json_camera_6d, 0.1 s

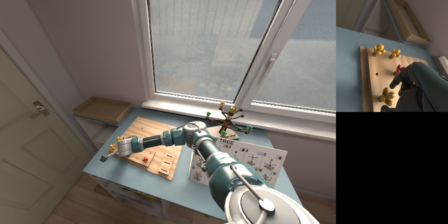R -257 252 704, 3 74 68, -54 -56 63, 22, tips 15 20 124, 15 72 125, 6 43 74, -10 40 66, -22 39 60. Base. Head -30 40. Camera 1617, 0 -76 -64
{"arm": {"position": [-0.257, 0.252, 0.704], "rotation": [-0.841, 0.382, -0.383, -0.540, -0.559, 0.629], "gripper": 0.022, "thumb": [0.015, 0.020, 0.124], "index": [0.015, 0.072, 0.125], "middle": [0.006, 0.043, 0.074], "ring": [-0.010, 0.040, 0.066], "little": [-0.022, 0.039, 0.060]}, "base": [0.000, 0.000, 0.000], "head": [-0.524, 0.697]}

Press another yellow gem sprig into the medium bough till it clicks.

{"arm": {"position": [-0.258, 0.259, 0.711], "rotation": [-0.839, 0.385, -0.385, -0.544, -0.559, 0.625], "gripper": 0.018, "thumb": [0.015, 0.023, 0.124], "index": [0.015, 0.067, 0.125], "middle": [0.006, 0.044, 0.073], "ring": [-0.010, 0.040, 0.065], "little": [-0.021, 0.039, 0.060]}, "base": [0.000, 0.000, 0.000], "head": [-0.523, 0.697]}
